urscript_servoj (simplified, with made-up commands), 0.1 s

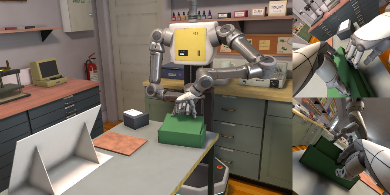R joints 14 6 -68 96 -53 -72 78, 513 86 85, 56 3 -83, 83 5 56, 21, tips 16 32 134, 25 68 136, 6 69 136, -12 69 131. L joints 50 49 -62 110 78 -54 -21, 573 92 125, 0 0 -100, -11 99 0, 75, tips 9 11 132, 16 -113 134, 7 -47 80, -11 -44 71. Torso joints 836. Base. Camera 1818 476 637, -86 -42 -30, -42 91 -5
right: servoj([0.2525, 0.1031, -1.1792, 1.6743, -0.9245, -1.2596, 1.3597])
right: rq_move(204)
right: set_thumb([0.016, 0.032, 0.134])
right: set_index([0.025, 0.068, 0.136])
right: set_middle([0.006, 0.069, 0.136])
right: set_ring([-0.012, 0.069, 0.131])
left: servoj([0.8689, 0.8489, -1.0753, 1.9215, 1.3643, -0.9338, -0.3645])
left: rq_move(72)
left: set_thumb([0.009, 0.011, 0.132])
left: set_index([0.016, -0.113, 0.134])
left: set_middle([0.007, -0.047, 0.080])
left: set_ring([-0.011, -0.044, 0.071])
set_torso([0.836])
set_base([0.000, 0.000, 0.0000])

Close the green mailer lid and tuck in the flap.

right: servoj([0.2447, 0.1070, -1.1793, 1.7060, -0.9079, -1.2679, 1.3309])
right: rq_move(210)
right: set_thumb([0.016, 0.034, 0.135])
right: set_index([0.025, 0.064, 0.136])
right: set_middle([0.006, 0.066, 0.136])
right: set_ring([-0.012, 0.065, 0.131])
left: servoj([0.8681, 0.8484, -1.0776, 1.9208, 1.3650, -0.9349, -0.3675])
left: rq_move(73)
left: set_thumb([0.009, 0.010, 0.133])
left: set_index([0.018, -0.114, 0.133])
